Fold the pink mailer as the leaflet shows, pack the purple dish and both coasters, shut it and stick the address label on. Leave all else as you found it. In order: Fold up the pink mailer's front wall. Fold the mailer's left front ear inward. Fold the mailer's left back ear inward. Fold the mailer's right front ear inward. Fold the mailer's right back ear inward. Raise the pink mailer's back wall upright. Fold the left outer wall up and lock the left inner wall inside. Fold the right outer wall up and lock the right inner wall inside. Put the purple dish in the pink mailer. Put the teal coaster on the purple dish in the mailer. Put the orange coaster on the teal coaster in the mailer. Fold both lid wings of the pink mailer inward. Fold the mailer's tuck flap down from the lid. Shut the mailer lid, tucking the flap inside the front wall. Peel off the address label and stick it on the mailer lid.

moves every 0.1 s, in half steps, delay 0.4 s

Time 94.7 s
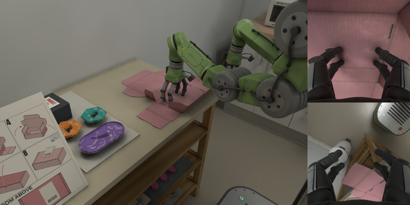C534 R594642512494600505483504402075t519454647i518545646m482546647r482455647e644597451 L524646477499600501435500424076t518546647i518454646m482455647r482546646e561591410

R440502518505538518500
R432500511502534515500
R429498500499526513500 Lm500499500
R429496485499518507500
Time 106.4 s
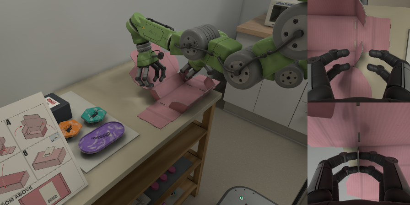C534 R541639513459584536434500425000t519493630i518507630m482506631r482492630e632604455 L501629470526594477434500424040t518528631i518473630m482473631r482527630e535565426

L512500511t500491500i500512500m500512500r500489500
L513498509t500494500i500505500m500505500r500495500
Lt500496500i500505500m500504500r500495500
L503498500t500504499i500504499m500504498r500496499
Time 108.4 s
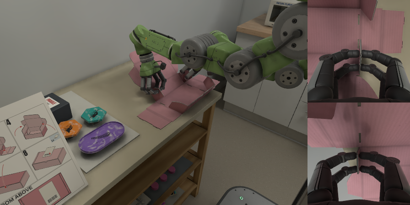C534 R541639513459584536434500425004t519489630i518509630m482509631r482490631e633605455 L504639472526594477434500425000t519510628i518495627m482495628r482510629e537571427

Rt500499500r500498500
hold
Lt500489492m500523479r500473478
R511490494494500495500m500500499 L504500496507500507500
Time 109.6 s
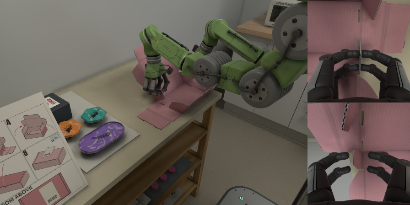C534 R549633509475595521435500424038t519473631i518527630m482527630r482473631e628599458 L505640470509599492434500424000t519510627i518495627m482495628r482510629e546582417

R512498492 L514508488524500527500
L514510488524500527500
L512510490524500527500
L511508491519500521500
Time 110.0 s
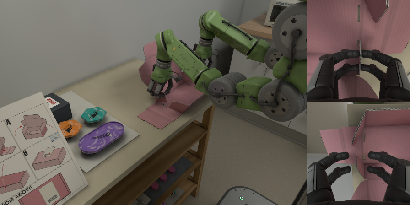C534 R557632505497600503435500424038t519473631i518527630m482527630r482473631e622589463 L508640468490599508435500424000t519510627i518495627m482495628r482510629e558594404

hold
hold
hold
Lt500489493i500522483m500523478r500473477
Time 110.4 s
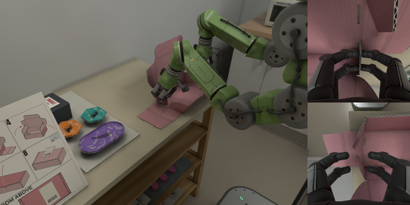C534 R558632505500600500435500424038t519473631i518527630m482527630r482473631e621587464 L509642467472593524435500424000t519510627i518495627m482495628r482510629e569603392

R501498499
R503498497
R503498497
hold
hold
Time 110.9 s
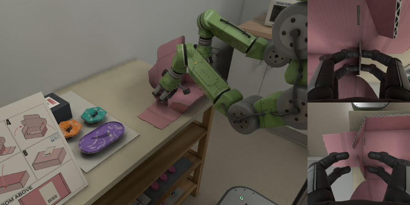C534 R558632505500600500435500424038t519473631i518527630m482527630r482473631e621587464 L510642467470592526435500424000t519510627i518495627m482495628r482510629e571605389

R503520500
R501540501500498500500
R501548501
R501544499t500503500i500497500m500498500r500503500
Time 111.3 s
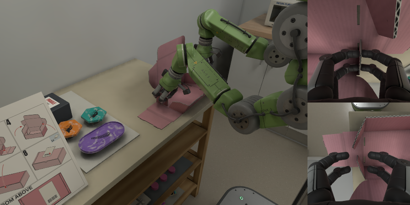C534 R558632505500600500435500424038t519473631i518527630m482527630r482473631e621587464 L510642467470592526435500424000t519510628i518495627m482495628r482510629e571605389

R500528494t500509500i500492500m500492500r500508500
R495510490t500512500i500488500m500488500r500512500
R490500488i500488500m500488500r500512500
R490498488t500506500i500495500m500495500r500505500 Lt499489494i500522484m500523477r500473476
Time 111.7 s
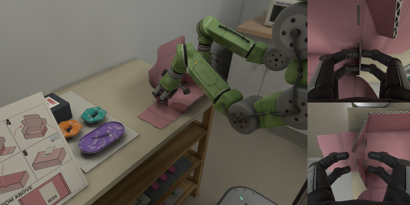C534 R558640505500600500435500424038t519473631i518527630m482527630r482473631e621590464 L510642467470592526435500424000t519510628i518495627m482495628r482510629e571605389

R492498488t500501500
R492498488t500497499i500496499m500496499r500504498
Rt500500498i500492497m500492497r500509497
Rt500503497i500489495m500490495r500511495
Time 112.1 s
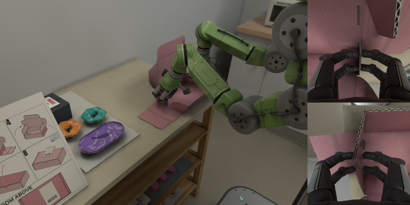C534 R556643503500600500435500424014t519485631i518515631m482515630r482485631e621592463 L510642467470592526435500424000t519510628i518495627m482495628r482510629e571605389

R501500499m500492497r500509497
Rt500504498i500494498m500494498
R500500500t500503500i500497500r500506498
R497510503m500494498
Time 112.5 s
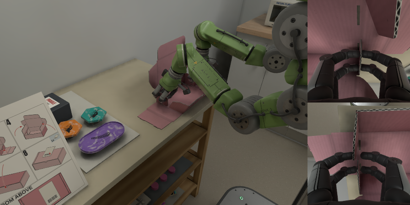C534 R555642501500600500435500424009t519485630i518510629m482510629r482490629e621592463 L510642467470592526435500424000t518510628i518495627m482495628r482510629e571605389

R492522506
R492530506
R496534504
R499536501
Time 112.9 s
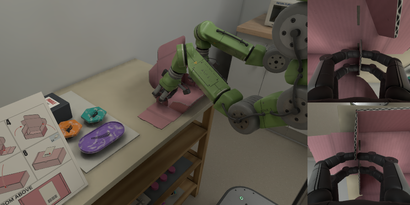C534 R555643502500600500435500424000t519488629i518504627m482508628r482493629e621592463 L510642467470592526435500424000t518510628i518495627m482495628r482510629e571605389

R504536498
R506526497
R506516497499500499500i500497499
hold
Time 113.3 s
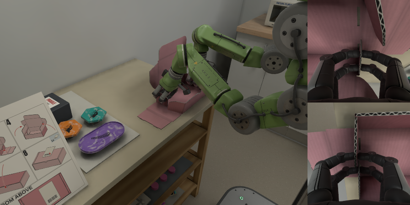C534 R553648503500600500435500424000t519488629i518504627m482508628r482493628e619593464 L510642467470591527435500424000t518510629i518496627m482495628r482510629e571605389

hold
Rt500506497i500491494m500487493r500513493 Lt500494497i500512492m500514490r500484490
Rt500513491i500482486m500478484r500521484 Lt500501500i500501500m500501500r500499500
Rt500516489i500478482m500474480r500526480 Li500499500m500499500r500501500
Ri500478481 Lt500502500i500498500m500498500
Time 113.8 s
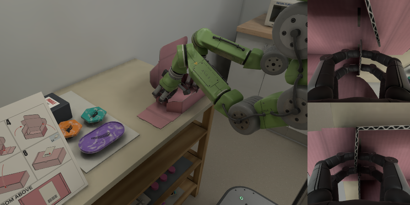C534 R553651503500600500435500424000t519488629i518504627m482508628r482493628e619595464 L510642467469591527435500424000t518510629i518496628m482495628r482510629e571605388

Lt500502500i500498500m500498500r500502500
Rm500474479 Lt500503500i500497500m500498500r500503500
Rr500526479 Lt500508500i500488501m500489501r500509501
Lt500510502i500485502m500486502r500511501
Li500487502m500488502r500508501
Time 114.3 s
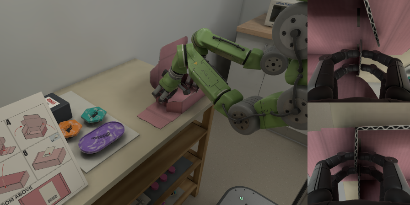C534 R553651503500600500435500424000t519489628i518504627m482507628r482492628e619595463 L510642466469591527435500424002t518512629i518494628m482493628r482511629e571605388

Lt501504501m500493501
Lt501500499
Lm500498500
Lt500499500i500499500
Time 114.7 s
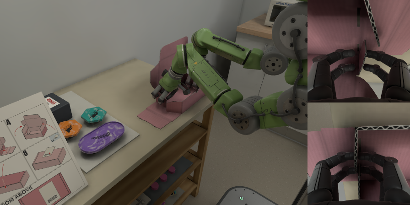C534 R553651503500600500435500424000t519489628i518504627m482507628r482492628e619595463 L510642467470591527435500424023t518522631i518482630m482482630r482520630e571605388

hold
L500482486496500496500t500505500i500495500m500495500r500505500
Re500512500 L496452466490500485500t500508500i500492500m500492500r500509500e481482515
R506508497504498496500 L487442444485500478500e469470518
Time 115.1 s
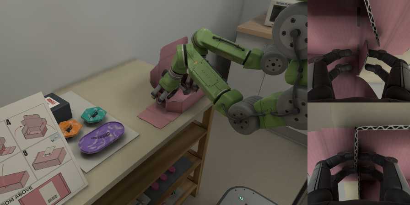C534 R553651503500600500435500424000t519489628i518504627m482507628r482492628e619595463 L510642467470591527435500424029t519523630i518478630m482478630r482522630e571605388

R504506498511498488500 L473456429484500474500e462466514
R503504497518500484500e484504493 L463480422483500471500i500498500m500498500e458466507
R503504497519500482500e490514493 L458506419485502469500e456468503
R504504498515500487500 L459530426486502474500
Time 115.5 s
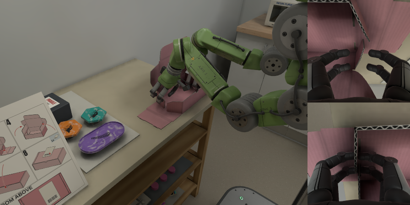C534 R553651503500600501435500424000t519489628i518504627m482508628r482492628e619596463 L509636462476594522435501424041t519529631i518472631m482472631r482528630e569603389

R504504498508500491500 L467550442488502478500
L480564462491500486500
L491566483496500496500
L500552494497500500500
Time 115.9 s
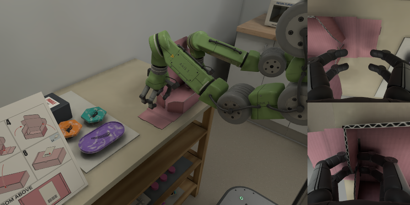C534 R553651503510599512436516425000t519489628i518504627m482507628r482492629e616596462 L501634445497599512435507424046t519531631i518469631m482469630r482531630e561596391

L503522500
hold
L503498500
hold
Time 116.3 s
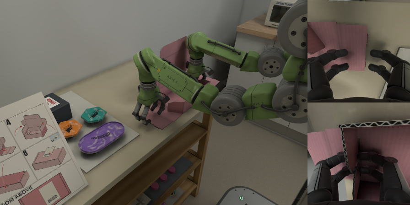C534 R553650503511598514436518425000t519489628i518504627m482507628r482492629e616596462 L498648438506600507435509424046t519531631i518469631m482469630r482531630e557598390

hold
hold
hold
hold
L510506501500498500500
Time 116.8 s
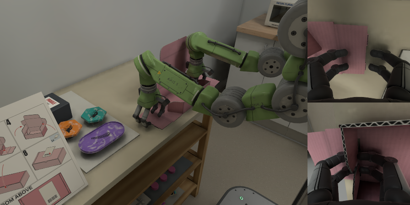C534 R553650503511598514436518425000t519489629i518504627m482507628r482492629e616596462 L498649438506600506435508424046t519531631i518469631m482469630r482531630e557599390

L518514501500496500500
L519510506
L515502511
L509500508
L507498504
L506488503
L506476505t500497499r500498500
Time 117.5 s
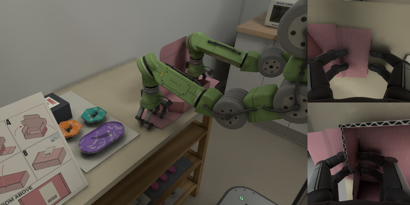C534 R553650503511598514436518425000t519489628i518504627m482507628r482492629e616596462 L500651439505600506437508423046t519531631i518469631m482469630r482531630e559600390

Rt499515490i501478482m501475479r501527478 L506468508504500498500
L509466511506500497500t500496499r500497500
L513468515504500496500
R503504497 L516468518505500494500t500495499r500496500
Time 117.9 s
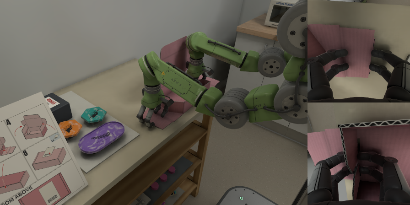C534 R553650503511598514436518425000t519489629i518504627m482507628r482492629e616596462 L501650439505600506437508423048t519533631i518469631m482469630r482533631e559600390

L519470523510500493500t500494498
L524476527512500490500t500496499i500503499m500503499r500495499
L529484533512500490500t500494499i500506498m500506498r500493498
L527494530511500488500t500495500
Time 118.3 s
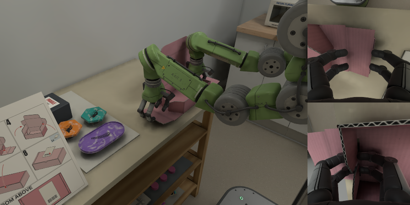C534 R554650503512598514436518425000t518489629i518504627m482507628r482492629e616596462 L503643441507599508437511423049t519534631i518469631m482469630r482533631e559597390

L498510496510500490500t500495500i500504499m500504499r500493499
L467528459
L463550452508500494500t500500501i500499500m500499500r500499501
L473558464508500494500t500501501i500498501m500498501r500501501
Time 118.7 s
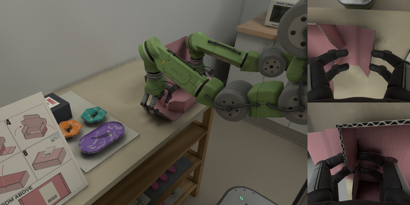C534 R554650503512598514436518425000t518489629i518504627m482507628r482492629e616596462 L506637446511598515438519424045t518532630i518472630m482472630r482532630e559593391

L487540479506500497500t500499501i500501501m500501501r500499501
Lt500502501i500497501m500497501r500502501
Li500496501m500496501r500503501
L503498500500500500500t500503501i500495501m500495501r500504501
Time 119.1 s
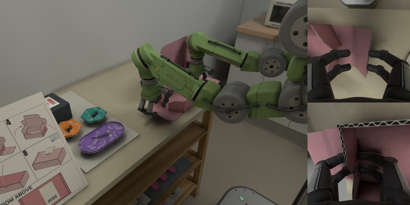C534 R554650503512598514436518425000t518489629i518504627m482507628r482492629e616596462 L502641441517596520439526425036t518528629i518475629m482475629r482527629e557595389

hold
L503500503
L519502521501500499500t500501500i500499500
L535502538503500497500e512510508
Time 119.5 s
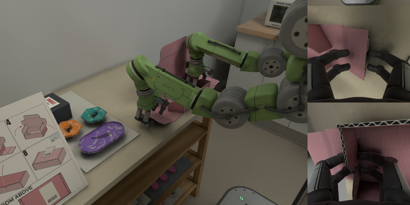C534 R554650503512598514436518425000t518489629i518504627m482507628r482492629e616596462 L500646438518596523439529426040t518529630i518472630m482472630r482528630e556597387

Re497496500 L543500545504500496500e506512505
L538494544506500497500e509506508
L532484539507500496500
L528478532508500494500
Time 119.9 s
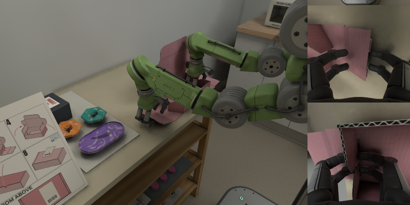C534 R553650503512598514436518425000t518489629i518504627m482507628r482492629e616596462 L502647440519595523440530426045t518531631i518470631m482470631r482531631e557597388

Rr500528477 L525468529508500494500
L525460529508500494500t500498499
L528462532
L532470536r500497499
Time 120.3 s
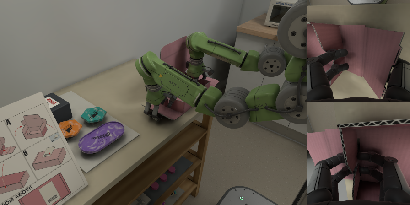C534 R554650503512598514436518425000t518489629i518504627m482507628r482492629e616595462 L510646450521594526440534427046t518532631i518469631m482470631r482532631e559598389

L535480541492500506500
L532486539485500510500t500498500
L504482504489500509500r500498500
L475476465r500498500
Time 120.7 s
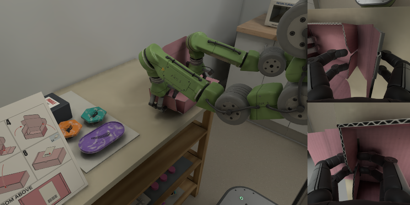C534 R554650503512598514436518425000t518489629i518504627m482507628r482492629e616595462 L515638456525592531442539429047t518532631i518469631m482470631r482533631e560596390

L459466448
L460460449499500501500
L463452455t500501500r500501500
L470450461
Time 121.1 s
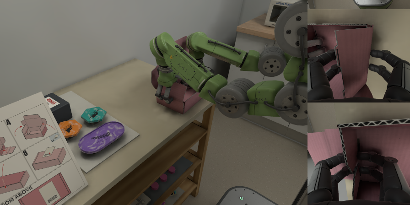C534 R554650503512598514436518425000t518489629i518504627m482507628r482492629e616595462 L520634462520595524440531426045t518531631i518469631m482469631r482531630e561593394

L484466477
Le494480500
L501498499
hold
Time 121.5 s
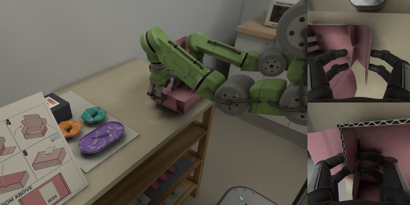C534 R554650503512598514436518425000t518489629i518504627m482507628r482492629e616595462 L511626451519595524440530426045t518530630i518469631m482469631r482530630e558588391

L498500496
R503504497505500494500 L484508477
R503504497508500491500 L466514454
R503504497507498493500 L458516445501500499500
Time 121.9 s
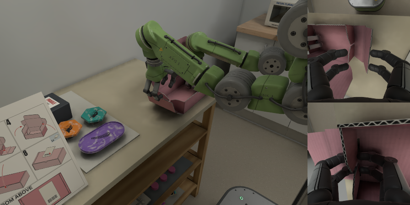C534 R554650503512598514436518425000t518489629i518504627m482507628r482492629e616595462 L509622448519595523440530426046t518531630i518469631m482469631r482531630e557584391

L458516445503500497500
Re496504499 L461522448e483496486
L466526454501500499500
L478536471503500500500
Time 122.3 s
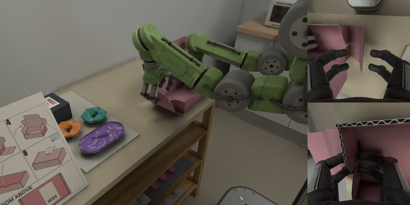C534 R554650503514598516437521426000t518489629i518504627m482507628r482492629e615595461 L505623443519595523440530426046t518531630i518469631m482469631r482531630e556585389

L494548489503500500500
L510548510501498499500
L524540527504498498500
L535528541506500497500
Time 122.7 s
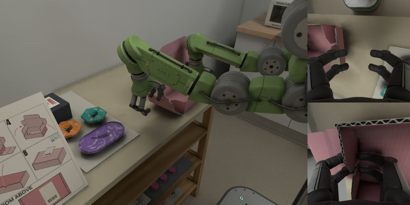C534 R553650503514598517437522425000t518489629i518504627m482507628r482492629e615596461 L496628432521594525440533427046t518531630i518469631m482469631r482531630e552585386

Rt500515489m500475481r500528476 L543514548506500497500
L547498549508498500500
L547484549510496501500
L548478548511496502500
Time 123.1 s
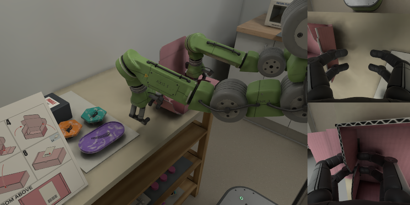C534 R553650503514598517437522425000t518489629i518504627m482507628r482492629e615596461 L497638434523593528441536427046t518531630i518469631m482469631r482531630e553591386

L550480546512496505500
L553488546509496508500
L554494548509494511500
L553498546503494517500i500499500
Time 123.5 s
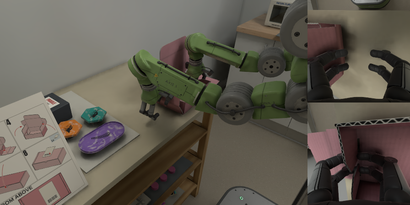C534 R553650503514598517437522425000t518489629i518504627m482507628r482492629e615596461 L507639444523592533443540429046t518531630i518469630m482469631r482531630e559593386

L551500542496494521500i500494503
L535506527496496516500i500490506
L515506511i500490505
Li500493504
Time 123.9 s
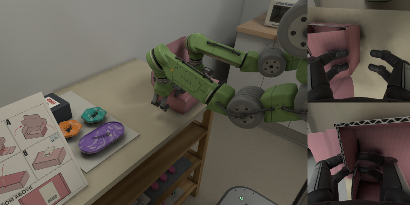C534 R554650503514597517437522425000t518489629i518504627m482507628r482492629e615596461 L517635455516590540443541429041t518531630i518474628m482469631r482531630e567595384

Li500495503
hold
Li500499501
Li500501500
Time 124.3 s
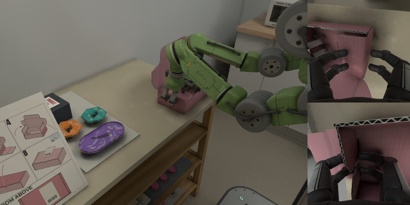C534 R554650503514598517437522425000t518489629i518504627m482507628r482492629e615596461 L524635461505592539441534427046t518531630i518469630m482469631r482531630e572597383

L501502499499498501500t500496500i500503499m500503500r500498500
L506506500495496512500i500506499m500505500r500495500
L510512501491494522500t500494500i500507499m500505500
L508516500488494527500t500495500m500505500r500495500
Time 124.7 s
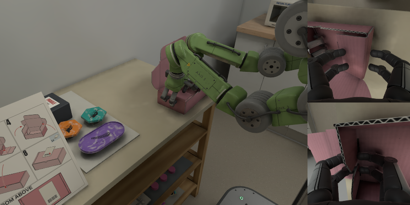C534 R554650503514598517437522425000t518489629i518504627m482507628r482492629e615596461 L524635461505592539441534427050t518531630i518465632m482469631r482531630e572597382

L506520500485496530500t500501500i500499500m500505500r500495500
L504524498485498530500t500501500i500498500m500505500r500495500
L501526499487498529500m500505500r500500501e511520494
Re496498499 L498524496491500524500m500505500r500501500e511522491
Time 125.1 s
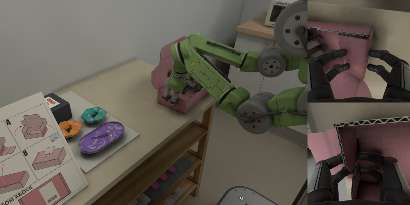C534 R554650503514598517437522425000t518489629i518504627m482507628r482492629e615596461 L524637461497593536440527424043t518528631i518468631m482473630r482527630e574598381

L498520496496500521500m500505500
L498518493501500517500t500494498i500508497m500506497r500491497
Rt501516488i499479483m499476481r499528475 L498516493500500511500r500491497
L496512493499500507500i500506498m500504498r500493498
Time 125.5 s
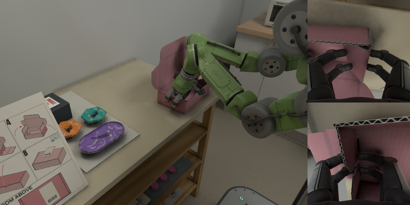C534 R554650503514598517437522425000t518489629i518504627m482507628r482492629e615596461 L524641460476594526439506421044t518528631i518468631m482479630r482524631e577601380

L496508493500500503500i500503500r500495499
L497504492t500497500i500504500m500506499r500494499
L497502492t500496499i500505499m500507498r500494498
Lt500495499i500506499m500509497r500493498
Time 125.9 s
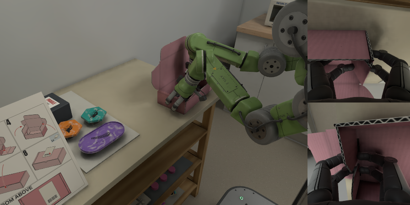C534 R554650503514598517437522425000t518489629i518504627m482507628r482492629e615596461 L523645459465590524438497421034t518523629i518473629m482483629r482521629e580604376

L497500494t500496499i500505498m500510496r500493498
R503506500 Li500505499m500511496r500493498
Lt500498499i500505498m500511495r500493497
Lt500498499i500506497m500512494r500492496
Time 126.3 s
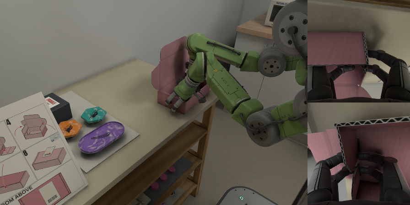C534 R554650503514598517438522425000t519489629i518504627m482507628r482492629e615595461 L522646458464590525438496421026t518520629i518478628m482484629r482516628e580605375

Lt500498499r500491496
Lt500498499i500506497m500513493
Lt500498499i500507497r500490495
Lt500497499m500514492r500489495
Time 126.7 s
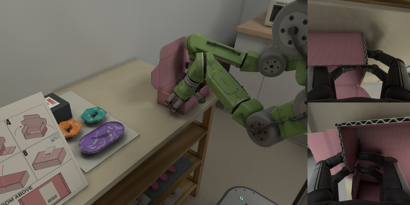C534 R553650503514598517438522425000t519489629i518504627m482507628r482492629e615595461 L522646458464590525438496421020t518516628i518480628m482485630r482515628e580605375

Li500508497m500515492
Lt500497499m500516491r500488494
Lt500497498i500509496m500516490r500487493
Lt500496498i500509495m500517489
